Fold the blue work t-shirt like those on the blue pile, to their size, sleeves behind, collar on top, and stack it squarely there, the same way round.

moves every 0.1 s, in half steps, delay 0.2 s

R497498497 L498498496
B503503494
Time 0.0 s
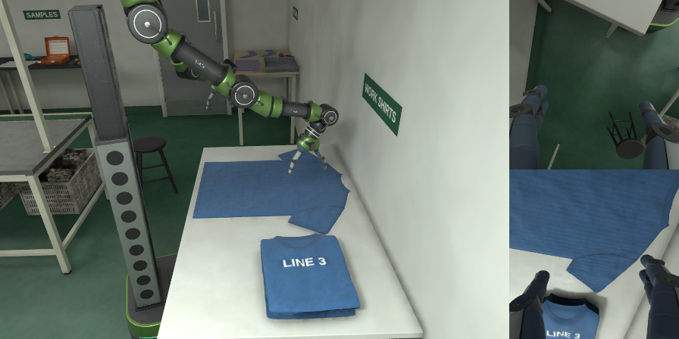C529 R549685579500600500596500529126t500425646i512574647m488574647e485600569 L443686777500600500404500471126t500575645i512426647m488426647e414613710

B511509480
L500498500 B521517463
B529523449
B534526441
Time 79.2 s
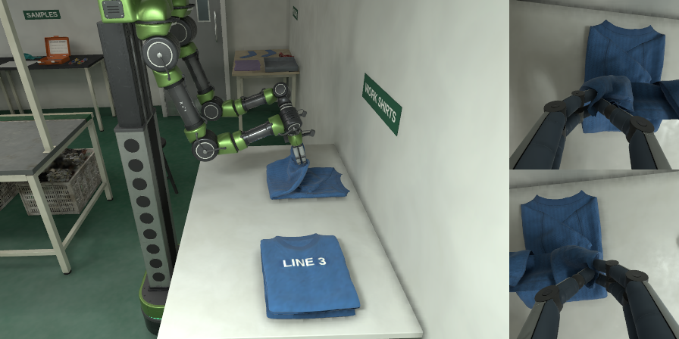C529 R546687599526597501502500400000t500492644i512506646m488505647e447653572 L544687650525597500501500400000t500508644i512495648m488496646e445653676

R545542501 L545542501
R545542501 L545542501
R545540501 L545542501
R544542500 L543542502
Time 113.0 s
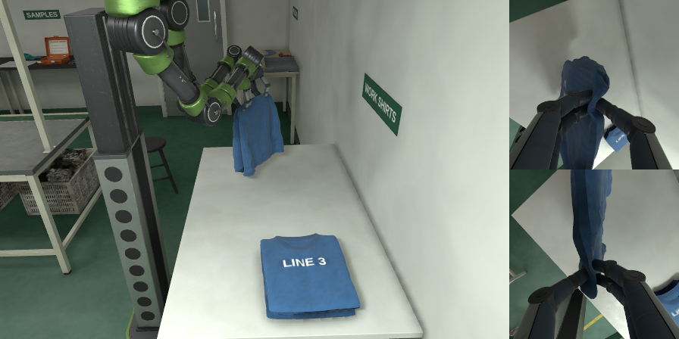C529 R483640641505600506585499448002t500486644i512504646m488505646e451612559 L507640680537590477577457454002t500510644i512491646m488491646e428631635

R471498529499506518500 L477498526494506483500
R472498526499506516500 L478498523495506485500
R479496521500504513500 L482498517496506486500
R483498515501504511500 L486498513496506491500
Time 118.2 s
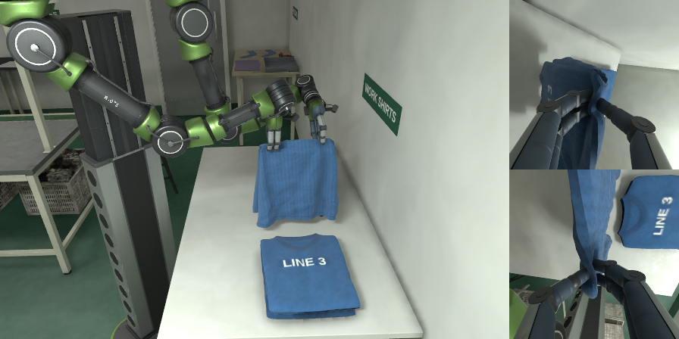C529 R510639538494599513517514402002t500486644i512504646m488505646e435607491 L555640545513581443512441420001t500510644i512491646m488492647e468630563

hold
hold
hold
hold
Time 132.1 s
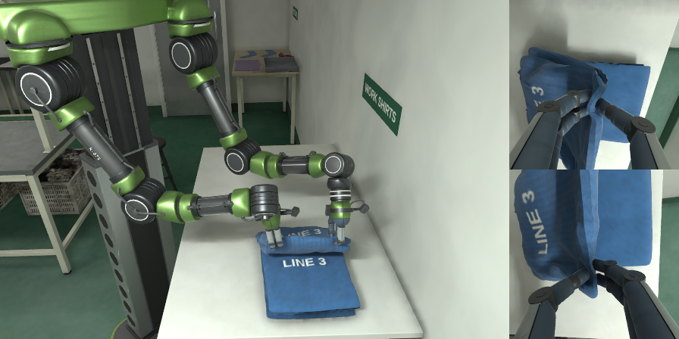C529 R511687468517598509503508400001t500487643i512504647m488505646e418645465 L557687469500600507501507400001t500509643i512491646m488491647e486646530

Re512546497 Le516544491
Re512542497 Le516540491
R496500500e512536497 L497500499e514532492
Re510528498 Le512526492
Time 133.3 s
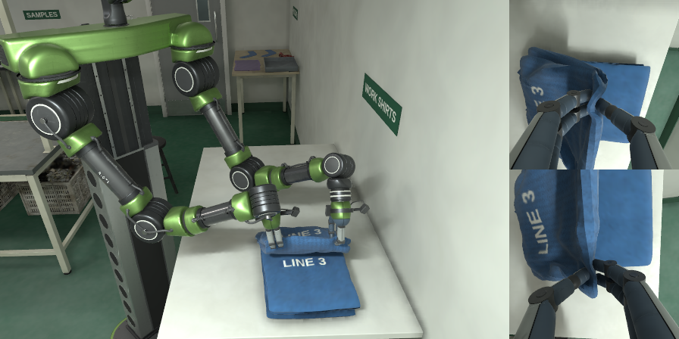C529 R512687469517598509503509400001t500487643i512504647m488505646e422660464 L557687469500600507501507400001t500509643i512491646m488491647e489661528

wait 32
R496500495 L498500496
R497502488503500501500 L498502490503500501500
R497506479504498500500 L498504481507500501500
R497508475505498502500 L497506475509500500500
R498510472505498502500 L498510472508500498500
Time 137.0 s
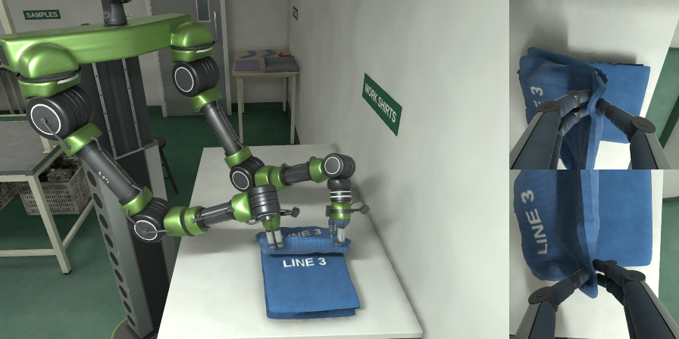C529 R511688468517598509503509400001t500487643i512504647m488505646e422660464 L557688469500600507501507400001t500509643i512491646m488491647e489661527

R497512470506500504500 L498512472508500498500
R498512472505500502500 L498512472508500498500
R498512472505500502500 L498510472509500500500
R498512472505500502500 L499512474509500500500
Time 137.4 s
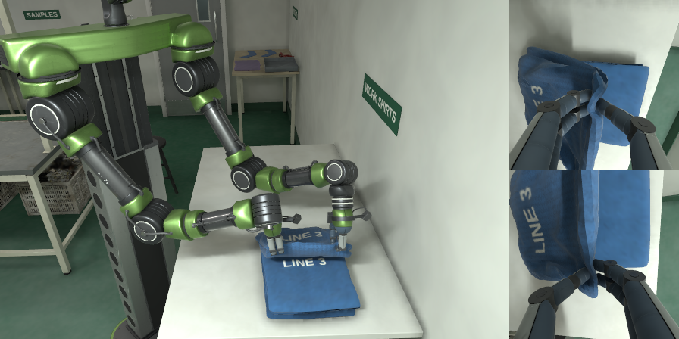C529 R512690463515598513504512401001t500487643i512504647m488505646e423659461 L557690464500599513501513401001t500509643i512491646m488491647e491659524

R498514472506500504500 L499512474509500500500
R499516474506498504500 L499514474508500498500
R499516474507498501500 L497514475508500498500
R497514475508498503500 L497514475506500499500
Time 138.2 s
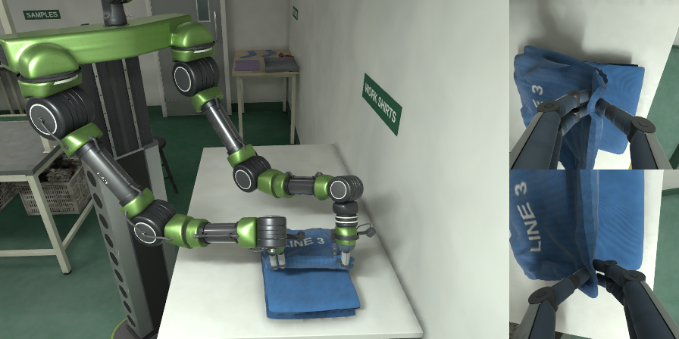C529 R512695454511597521504520402001t500487643i512504647m488505646e425656455 L558695456499597522501522403001t500509643i512491646m488491647e493653516

R499520474509500505500 L500518476508500498500
R498520477509498505500 L499518478509500500500
R499520478509498505500 L499518478509500500500
R498520481509500505500 L499518478509500500500
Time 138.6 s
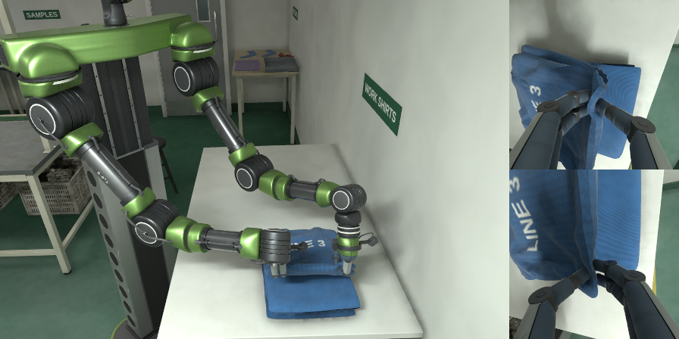C529 R512699450508596525503525403001t500487643i512504647m488505646e428653452 L558698452499596528501528404001t500509643i512491646m488491647e495650512

R498520481509500505500 L498520481508500498500
R497520484509500505500m500477487 L498522481508500498500
R497520484509500505500 L496522482506500499500
R498520486509500505500 L499520483506500499500
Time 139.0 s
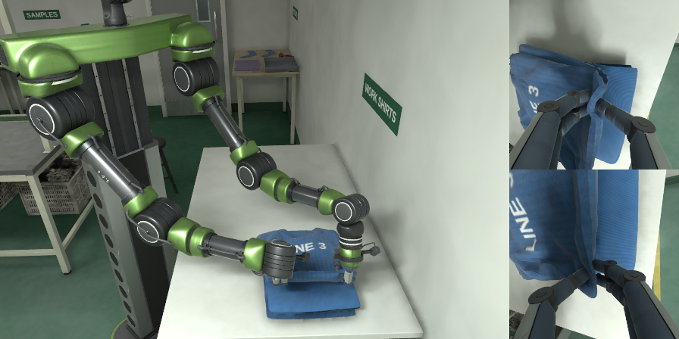C529 R512702447505595531503530405001t500486644i512504646m488505646e431650448 L558702448499594533502533406001t500508643i512491646m488491647e497645507

R499518487508500503500 L499520487506500499500
R497514493505500502500 L498514490
R496508495505500502500 L497512495504500500500
R496504500
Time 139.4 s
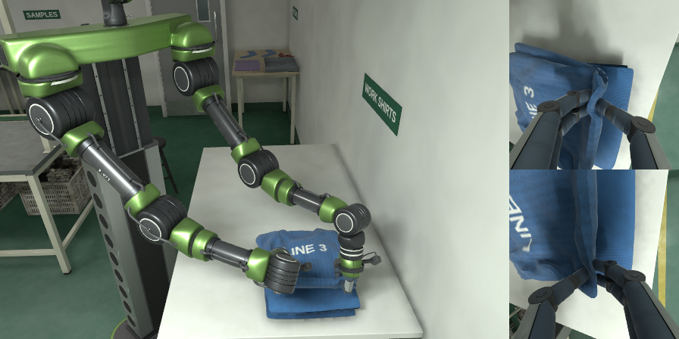C529 R512706444502593536502536407001t500486644i512504646m488505646e434645445 L558706445499593537502537407001t500508643i512490646m488491647e498641503

hold
hold
hold
hold
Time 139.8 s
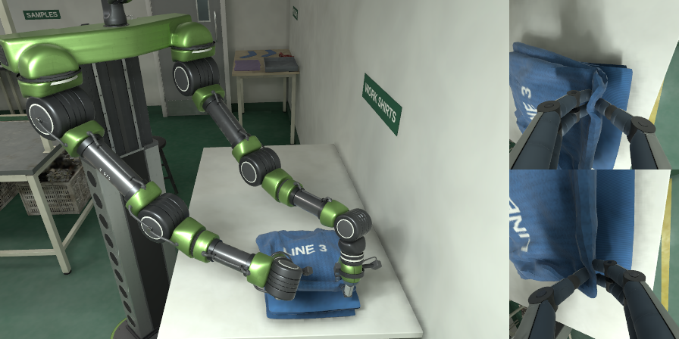C529 R512708443502593538502538407001t500486644i512504646m488505646e436643443 L558708444499592539502539408001t500508643i512490646m488491647e499639501

hold
hold
L496496502
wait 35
R497500497498500501500 L497498499497500499500
R497502493496500502500 L497500495
R497502488494500501500 L498504490494500501500
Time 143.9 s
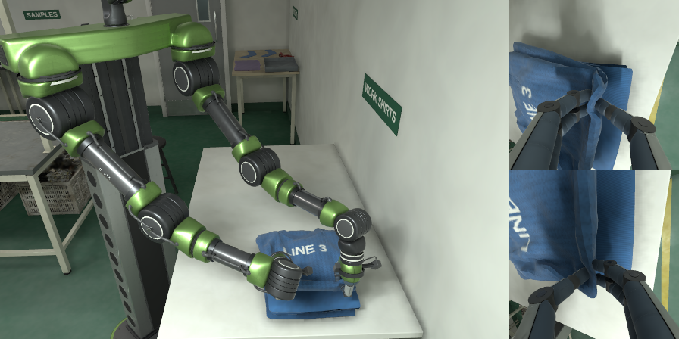C529 R512708443501593538502538407001t500486644i512504646m488505646e436643444 L558708444499592539502539408001t500508643i512490646m488491647e499639501

R498504486492500502500 L498504486493500499500
R497504484492500502500 L498504486491500500500
R498504486492500502500 L498504486
R497504488 L498504490494500501500
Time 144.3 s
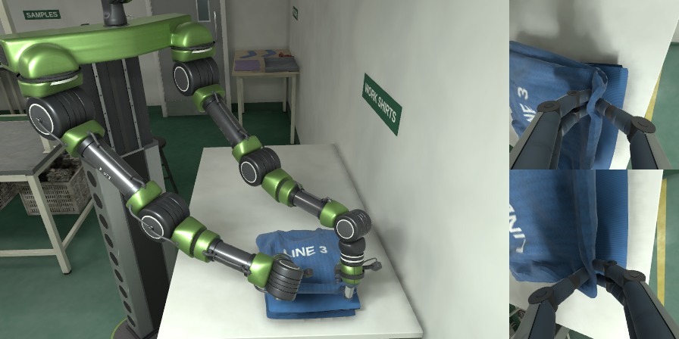C529 R513709441501594535502535406001t500486644i512504646m488505646e436642443 L558708442499593536502536407001t500508643i512490646m488491647e499639501

R497502493496500500500 L498502492
R496500495
hold
L496498500
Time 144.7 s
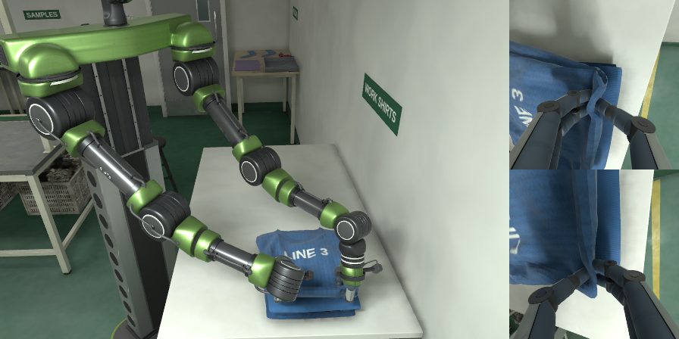C529 R513710439500595531502531405001t500486644i512504646m488505646e437641442 L559709440499594533502533406001t500509643i512490646m488491647e499638501

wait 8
R496496500498500501500t500526486i500478487m500479488 L498496501497500499500t500476486i500522488m500523487
R497496499496500500500t500513494i500493494m500494495 L497496499496500500500t500490495i500508495m500509494
R497494497494500501500t500493500i500515499m500515500 L498494496493500499500t500511501i500489499m500489499
R496494495t500483502i500524500m500524501 L497494495493500499500t500522503i500480501m500480500
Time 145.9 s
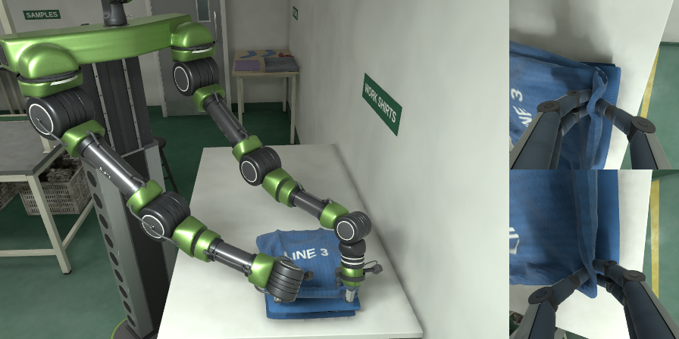C529 R513710439500595531501531405001t500486644i512504646m488505646e437641443 L558710440499595533502533405001t500509643i512490646m488491647e499638501

R497494495496500500500t500480503i500526501m500525501 L497494495493500499500t500524503i500479501m500479501
R497496495493500499500i500518501m500517501 L497496495494500501500i500485501
R497496495t500495500i500507500m500507500 L497496495494500501500t500506500i500494500m500494500
R496496495494500501500i500501500m500501500 L497496497494500501500i500499500
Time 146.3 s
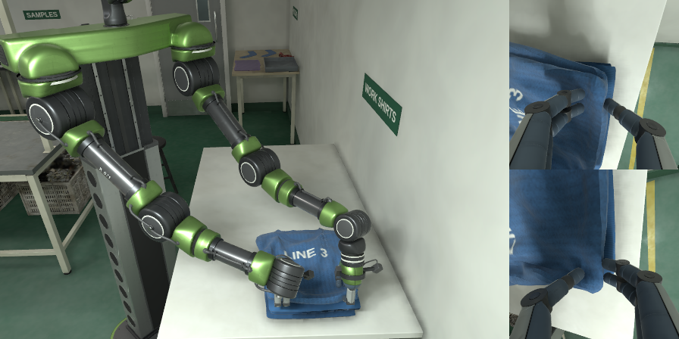C529 R513709438500596528501528404033t500474645i512524646m488524647e437642443 L559709439499596529502529404033t500526645i512475647m488475647e499640502

R496494495494500501500i500499500m500499500 L497494497493500499500t500499500i500501500
R497494497494500501500 L497494497493500499500t500499500m500501500
R498496496493500499500 L497494495493500499500
R497494495 L497494495494500501500
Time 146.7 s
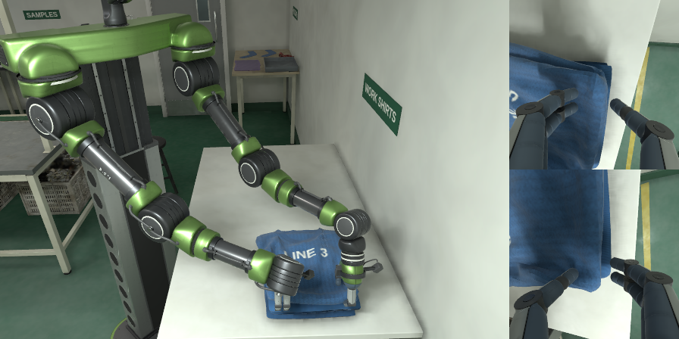C529 R513709437500597524501524403045t500469645i512531646m488531647e436643444 L558709438499597525502525403045t500532645i512469647m488470647e498641503

R497496495495500498500 L497496495494500501500
R497494495496500500500 L498496496493500499500
R497494495494500501500 L498496496493500499500
R497494495494500501500 L498494496493500499500
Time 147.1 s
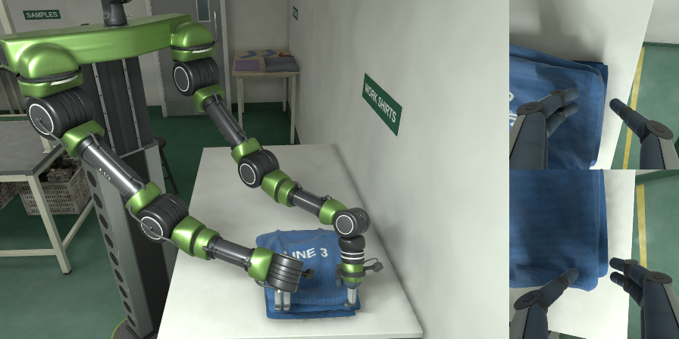C529 R513708436500598521501521402045t500469645i512530647m488530647e435644444 L559708436499598521502521402044t500531646i512470647m488470647e498642504

hold
L497496499
hold
hold
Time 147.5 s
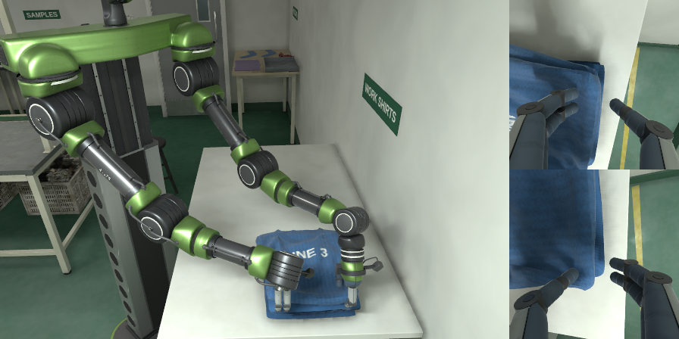C529 R513708434500598518501518402045t500469645i512530647m488530647e435644445 L559708435500598518502518402044t500531646i512470647m488470647e498643505

R496496502 L496496502
R496486502e504484498 L496486502e505482496
R496474502e504470498 L496474502e505468496
R496458502e505452497 L498458501e506450495
R496446502e505444497 L498446501e506442495
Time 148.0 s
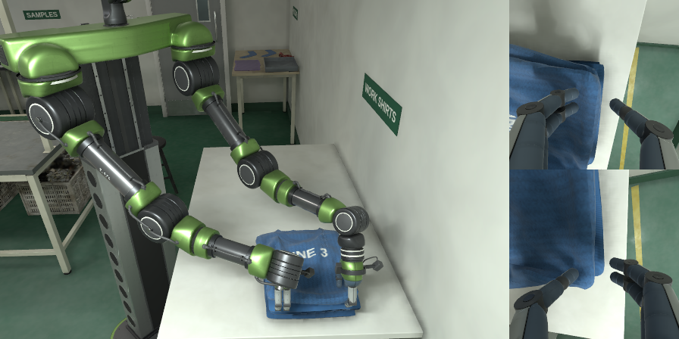C529 R513707434500598518501518402045t500469645i512530647m488530647e435644445 L559707435500598517502517402044t500531646i512470647m488470647e497643505

R496434502e504442498 L496434502e505440496
R496434502e504442498 L496432502e505440496
R496440502e505440497 L496438502e505440496
R498444501e505440497 L498442501e505438496
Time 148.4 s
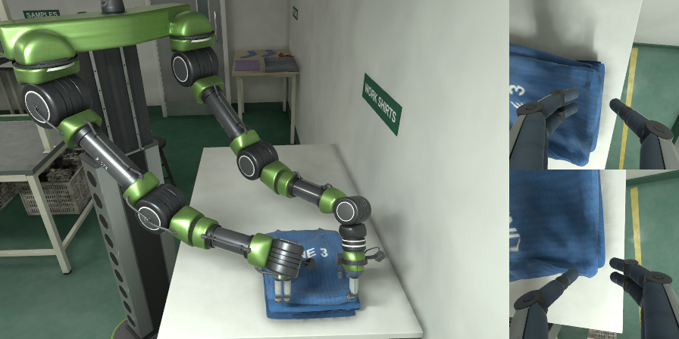C529 R513697434500598518501518402045t500469645i512530647m488530647e435636445 L559697435500598517502517402044t500531646i512470647m488470647e497635505

R498446501e505440497 L498444501e505440496
R498444501e505442497 L498444501e505440496
R496444502e505442497 L496444502e505440496
R496444502e505440497 L496446502e505440496
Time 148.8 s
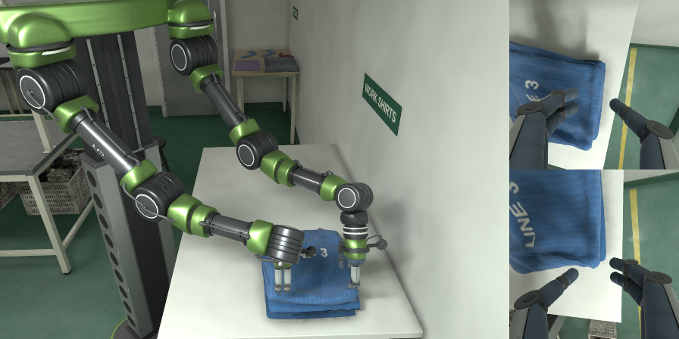C529 R513688434500598518501518402045t500469645i512530647m488530647e435627445 L559688435500598517502517402044t500531646i512470647m488470647e497626505

R496446502e505440497 L496446502e505438496
R496446502e505440497 L497446503e505438496
R498446501e505438497 L497446503e506438495
R498446501e505438497 L498446501e506438495
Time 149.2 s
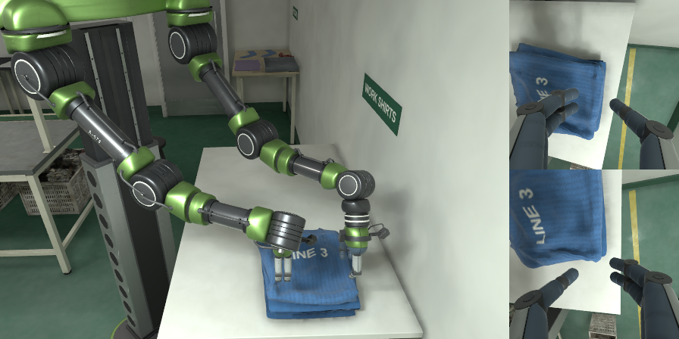C529 R513679434500598518501518402045t500469645i512530647m488530647e435618445 L559679435500598517502517402044t500531646i512470647m488470647e497617505

R498446501e505440496 L496444502e506438495
R496448502e505440496 L496448502e506438495
R496458502e506438495 L496456502e506438495
R496472502e506454495 L496472502e506452495
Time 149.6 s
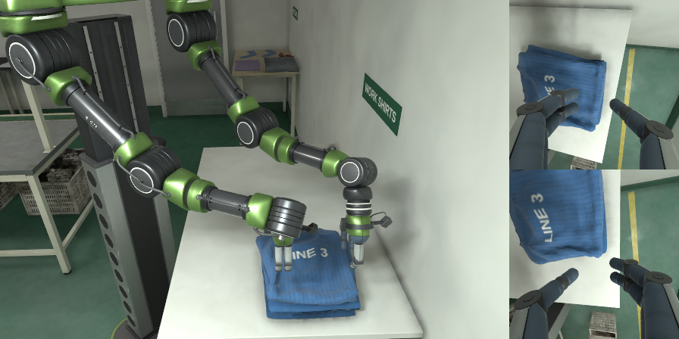C529 R513670434500598518501518402045t500469645i512530647m488530647e435609445 L559670435500598517502517402044t500531646i512470647m488470647e497608505

hold
hold
hold
R497496512498500496500t500496500i500504500m500504500 L498496514498500496500t500503500i500497500m500497500
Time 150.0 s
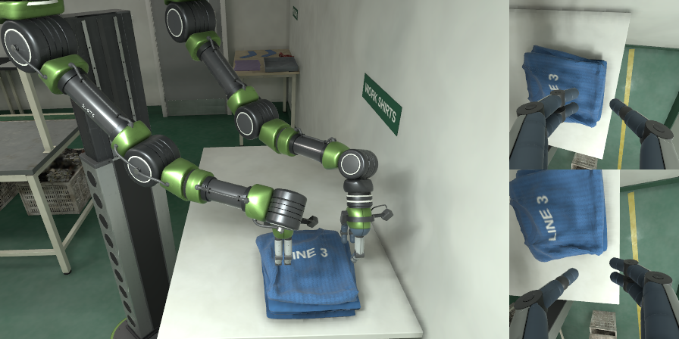C529 R513666435500598518501518402045t500469645i512530647m488530647e435602445 L559665435500598517502517402044t500531646i512470647m488470647e497601505

R492496526497500493500t500488500i500512500m500512500 L499496531497502495500t500511500i500489500m500488500
R489496547495500489500t500480500i500520500m500520500 L498496554495502489500t500519500i500480500m500480500
R486496561493500485500t500481500i500519500m500519500 L498494572493502485500t500520500i500480500m500480500
R486496570492502484500 L497496580492500484500
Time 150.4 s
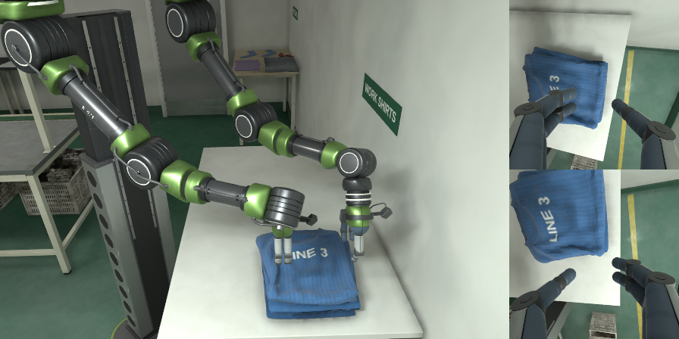C529 R513665437502599517502517401058t500462645i512537647m488536647e434604446 L559665438502599517502517401056t500537646i512464647m488464647e496603507

R485496573492502482500 L499496584492500482500
R487498572492502482500 L500496581492500482500
R487498572492500482500 L502498581492502484500
R486498570492502482500m500501500 L502498581492502484500
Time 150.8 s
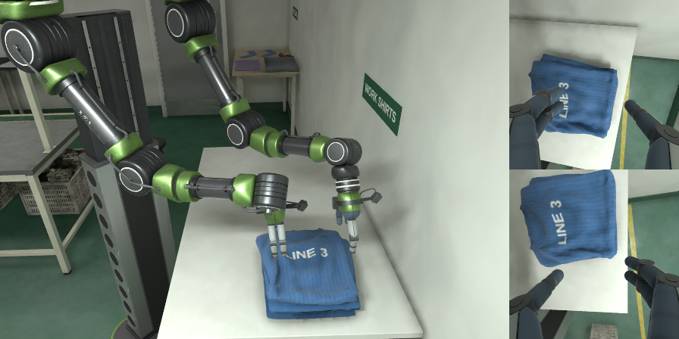C529 R511665448512599512502512401089t500447645i512552647m488552647e425614454 L559665451511599511503511401089t500554646i512448647m488448647e489615518

R484496571492502482500 L502498581492502484500
R485496573492500484500 L500496581492502482500
R487496572492500484500 L499496580492500482500
R487498568492500484500 L499496575494500483500
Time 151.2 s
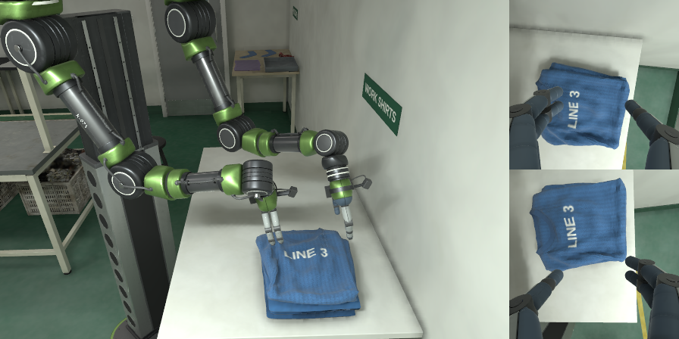C529 R509665460522597506502506400089t500446645i512552647m488553647e415621462 L560665465521598506502506400089t500554646i512448647m488448647e481623530

R488498560492502484500 L499498569495500485500
R489498549496502486500 L499498555494502487500
R493498536498500490500 L499498540496502491500
R494498520 L500498524
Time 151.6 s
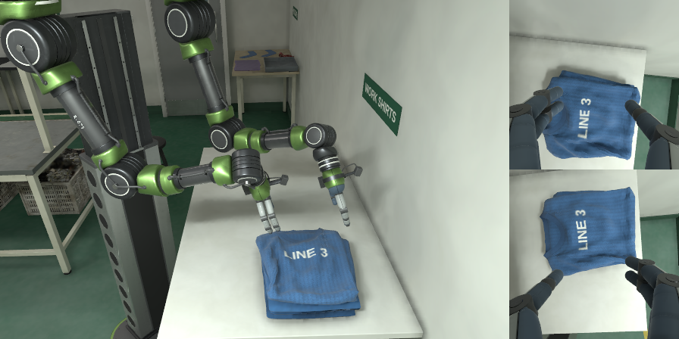C529 R508664472531595502502501400089t500446645i512552647m488553647e407625468 L561664477531595502502501400089t500554646i512448647m488448647e473628539

hold
R496500502499500498500
hold
hold
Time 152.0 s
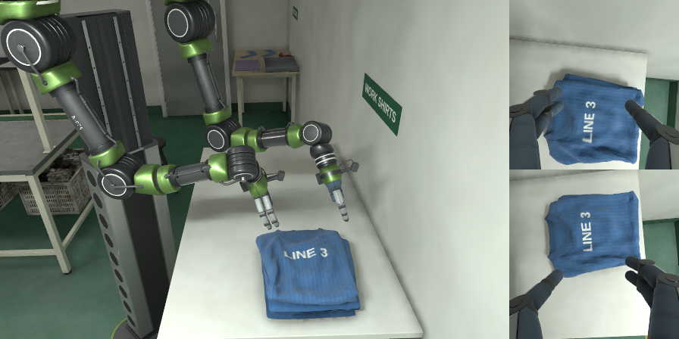C529 R507664475534594501502500400089t500446645i512552647m488553647e404627470 L561664481534594500502500400089t500554646i512448647m488448647e469629542

hold
R496498502 L495502518496494502500t500509500i500491500m500491500
R495500503498498501500 L493506538493488503500t500510500i500489500m500489500
R493502503499494503500 L492514563488480508500
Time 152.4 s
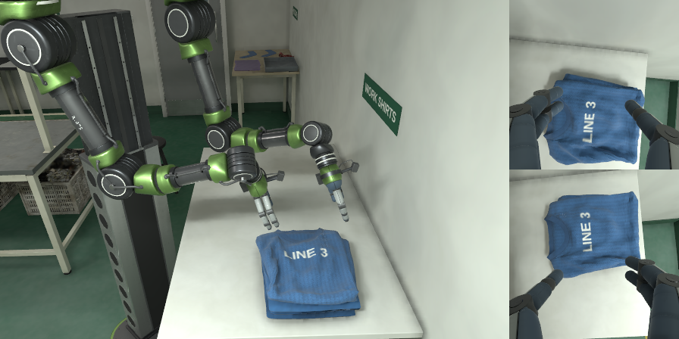C529 R507665475535594501502500400089t500446645i512552647m488553647e404627470 L561664481533594501502500400090t500554646i512447647m488448647e469629542

R489504505499492503500 L491518581484474509500
R489504505498492501500 L491524590481470511500
R487506506496492502500 L490526593479468512500
R486506504496492502500 L489530591479468512500
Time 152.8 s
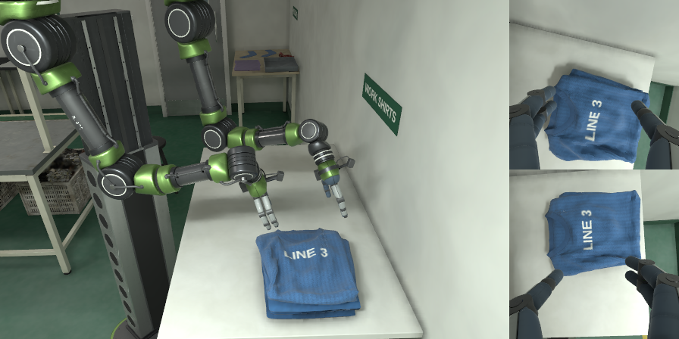C529 R506665476534594501506499400089t500446645i512552647m488553647e404627470 L560667492529596497514493401109t500564646i512437647m488437647e465630547

R488506503496490502500 L490532588481468511500
R488506503496490502500 L489534582481468511500
R489506505497490503500 L489534578482468513500
R489506505497492503500 L488536574482468513500
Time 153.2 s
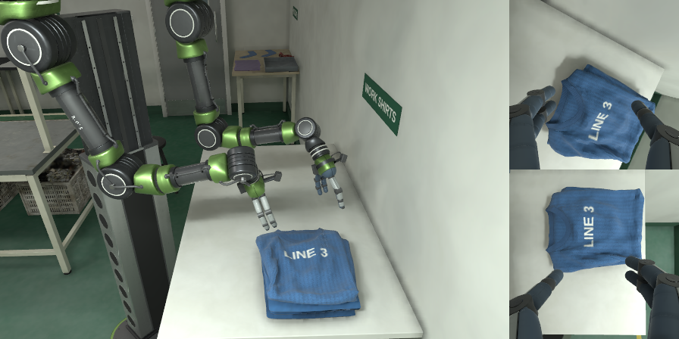C529 R505667476533594501511497401089t500446645i512552647m488553647e404627470 L559673507524597490533482407110t500564646i512437647m488437647e458632552

R489504505499492503500 L489538571482468513500
R488504503498492501500 L489540567482468513500
R486506504496492502500 L489540562480468514500
R486506504496492502500 L489542558482468517500
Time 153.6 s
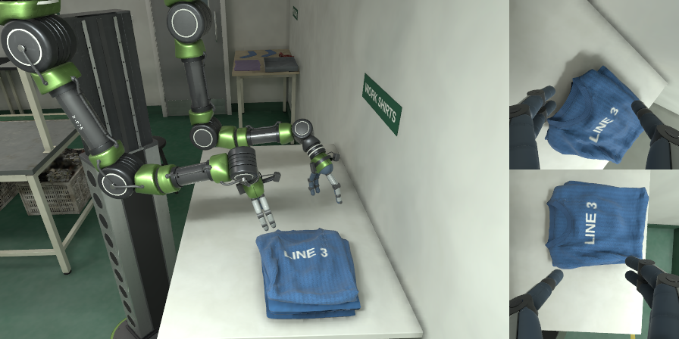C529 R503668477531595501516496401089t500446645i512552647m488553647e404627470 L557679520518597483551476418110t500564646i512437647m488437647e452632555

R487506506496490502500 L490542555484470518500
R489506505497490503500 L489546553484470518500
R489506505497490503500 L488548552484470518500
R488504503497492503500 L489552549484470518500
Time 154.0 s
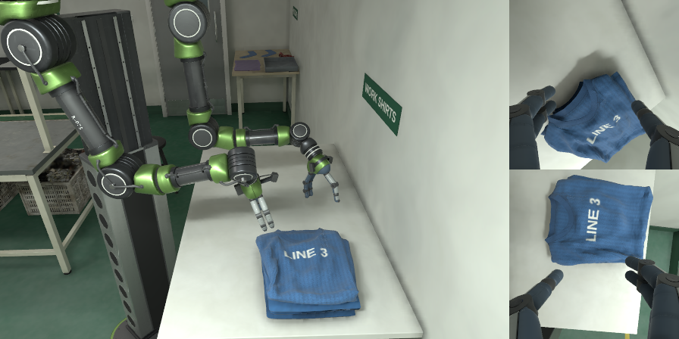C529 R501669478530595501521494402089t500446645i512552647m488553647e403627471 L556687530512596475568473432110t500564646i512437647m488437647e450632555

R488504503498492501500 L489552547484470518500
R486506504498492501500 L490554544485470520500
R486506504498492501500 L489556543485470520500
R489506505496492502500 L487560539485470520500
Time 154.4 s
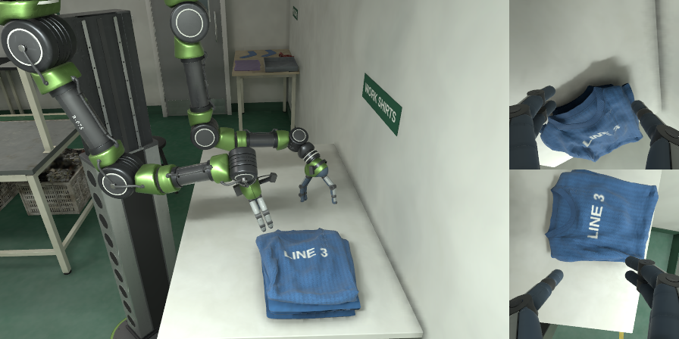C529 R500670479528596501526493404089t500446645i512552647m488553647e404627471 L554696538507594467582476448110t500564646i512437647m488437647e451632555

R489504505496492502500 L488562536484470518500
R489504505497492503500 L488558532484472518500
R488504503499492503500 L490552527487474515500
R490504502498494501500 L491544519491478513500
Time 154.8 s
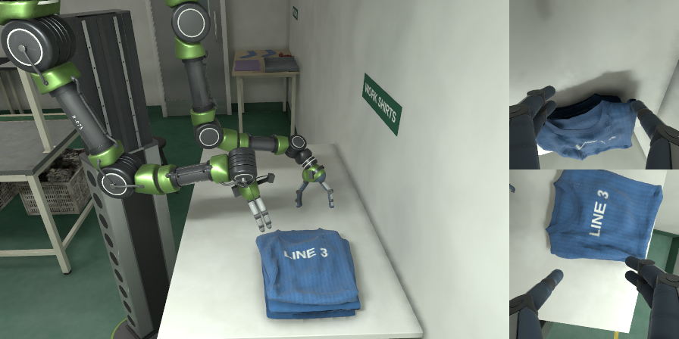C529 R498671480527596501531492405089t500446645i512552647m488553647e403627471 L552706544502591459592482465110t500564646i512437647m488437647e454632556

R494502501498494501500 L492534512493484510500
L494518507
R496500502 L495508504497496503500
hold
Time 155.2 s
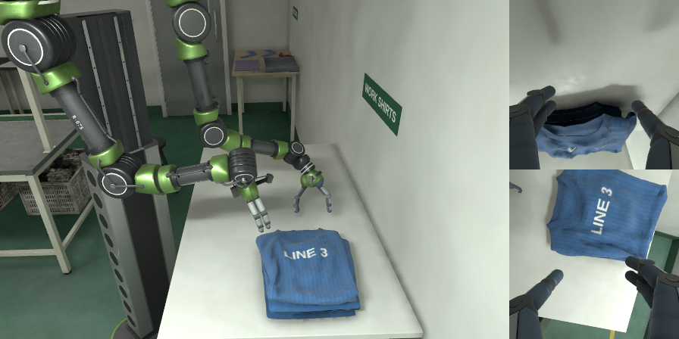C529 R497672480526596501535491407089t500446645i512552647m488553647e403627472 L551714548501588453597487478110t500564646i512437647m488437647e457632557

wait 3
R497498499
hold
R498498496
hold
hold
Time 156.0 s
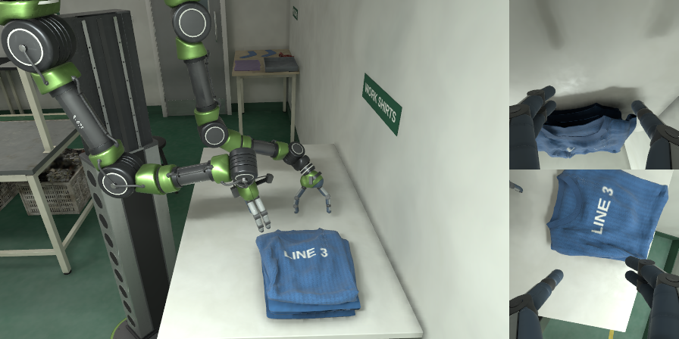C529 R497672480526597501535491407089t500446645i512552647m488553647e403627472 L551715548500588453597488479110t500564646i512437647m488437647e458632558

hold
L484500499t500505500i500495500m500495500
L470502496496498500500t500511500i500489500m500489500
L449506495494496501500
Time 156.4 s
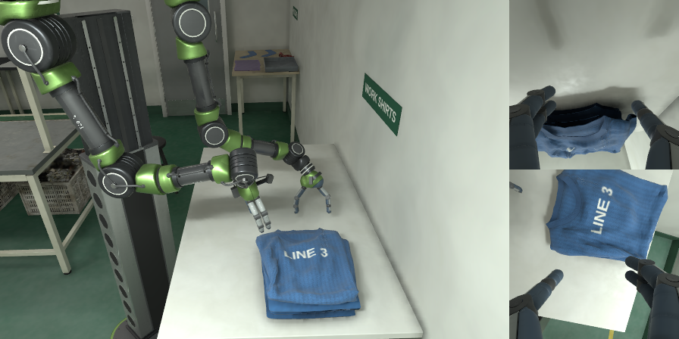C529 R497672480526597501535491407089t500446645i512552647m488553647e404627471 L551715548500588453597488479110t500564646i512437647m488437647e458632558

L433508493492494502500
L422510492491494504500
L419510491488494503500
L419512491488494503500
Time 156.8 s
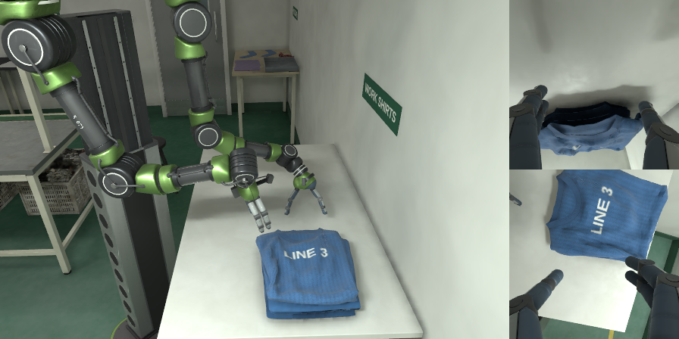C529 R497672480526597501535491407089t500446645i512552647m488553647e404627471 L543716547501586450598488482126t500575646i512426647m488426647e452632556

L419512491488494503500
L419512491491494504500
L420512493491494504500
L423510491491494504500
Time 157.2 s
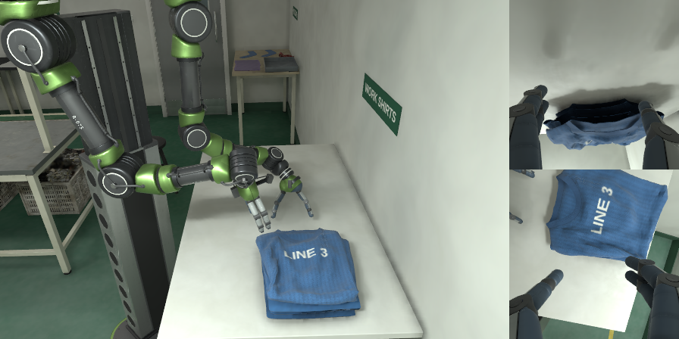C529 R497672480526597501535491407089t500446645i512552647m488553647e404627472 L529718545501583444598489486126t500575646i512426647m488426647e441632553

L430510492491496504500
L444508493493496503500
L458506495
L472504497496498502500
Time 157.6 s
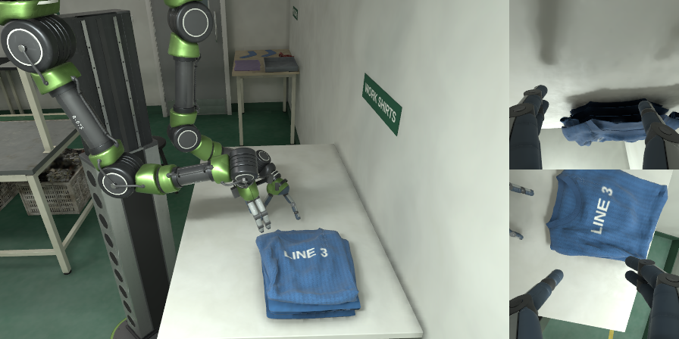C529 R497672480526597501535491407089t500446645i512552647m488553647e404627472 L517720544501580440599491490126t500575646i512426647m488426647e433631548

hold
hold
hold
hold
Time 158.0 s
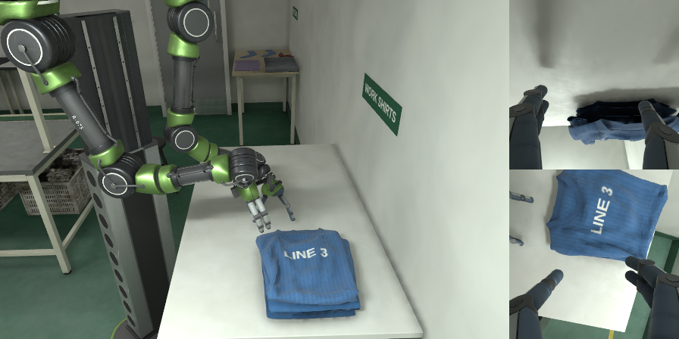C529 R497672480526597501535491407089t500446645i512552647m488553647e404627471 L513721543501579438599492491126t500575646i512426647m488426647e431630546

hold
B500500501
B500501507
B500502519
B499504532
B499506545
B499507555
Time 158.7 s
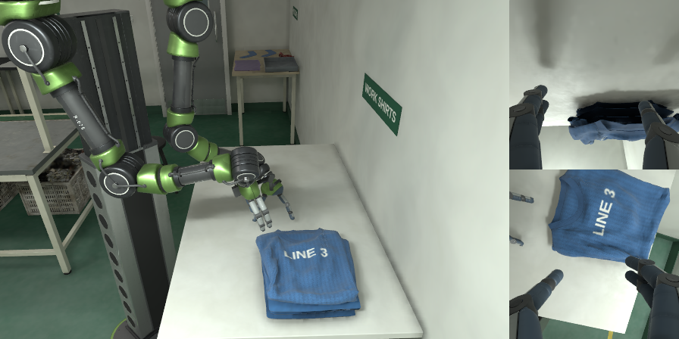C529 R499672482526597502538491408089t500446645i512552647m488553647e405627472 L512721546502579438599492494126t500575646i512426647m488426647e431630547

B499507564
B498508570
B498509574
B499509574
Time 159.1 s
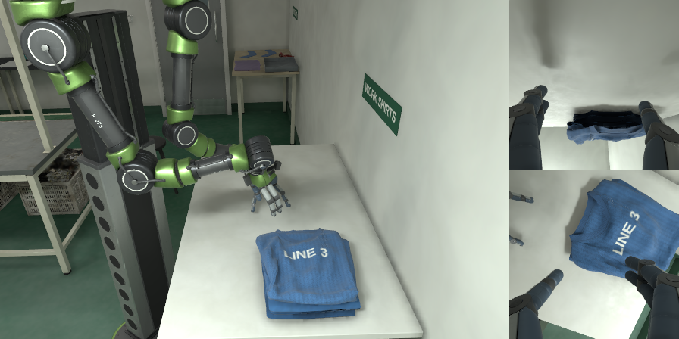C529 R506672502525597506552491415089t500446645i512552647m488553647e416627477 L510721567512579439599492510126t500575646i512426647m488426647e429630555

B499508572
B498508568
B498508562
B499506553
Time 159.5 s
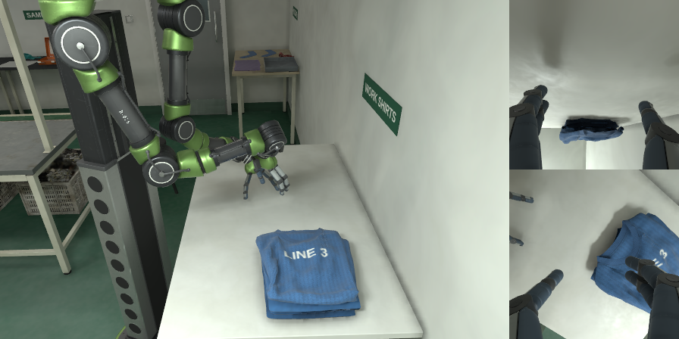C529 R511672531523597511569491429089t500446645i512552647m488553647e429627486 L500721595526578443595492532126t500575646i512426647m488426647e424630565

B500505541
B500503529
B500502515
hold
